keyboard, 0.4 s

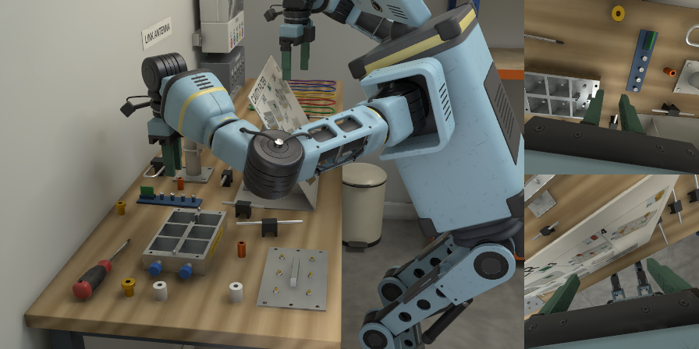R 85 334 1402, 0 100 0, 43 0 90, 110. L -194 466 1077, 1 100 2, 25 -2 97, 26. Base. Camera 1468, 0 41 91, 100 1 0

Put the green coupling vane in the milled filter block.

L> a59 f16 w60 q3
